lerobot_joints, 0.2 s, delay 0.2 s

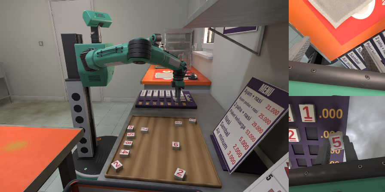R joints 104 43 -116 97 98 -73 45, 614 -250 73, 0 0 -100, 9 -100 0, 27. L joints 102 52 -84 111 -77 102 -84, 520 241 254, 0 0 -100, 56 -83 0, 110. Torso joints 566. Base. Camera 376 -1246 424, 2 95 -32, 100 -2 -2
{"right_j1.pos": 103.7, "right_j2.pos": 43.0, "right_j3.pos": -115.7, "right_j4.pos": 96.9, "right_j5.pos": 98.1, "right_j6.pos": -72.9, "right_j7.pos": 45.5, "right_grip.pos": 24, "left_j1.pos": 102.4, "left_j2.pos": 51.6, "left_j3.pos": -83.8, "left_j4.pos": 111.4, "left_j5.pos": -76.6, "left_j6.pos": 101.6, "left_j7.pos": -84.3, "left_grip.pos": 100, "t1.pos": 565.7, "forward.pos": 0.0, "left.pos": 0.0, "turn_left.pos": 0.0}

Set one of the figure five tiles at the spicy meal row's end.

{"right_j1.pos": 101.5, "right_j2.pos": 36.1, "right_j3.pos": -114.1, "right_j4.pos": 95.0, "right_j5.pos": 97.8, "right_j6.pos": -72.0, "right_j7.pos": 62.6, "right_grip.pos": 0, "left_j1.pos": 102.4, "left_j2.pos": 51.6, "left_j3.pos": -83.8, "left_j4.pos": 111.5, "left_j5.pos": -76.6, "left_j6.pos": 101.5, "left_j7.pos": -84.2, "left_grip.pos": 100, "t1.pos": 565.9, "forward.pos": 0.0, "left.pos": 0.0, "turn_left.pos": 0.0}
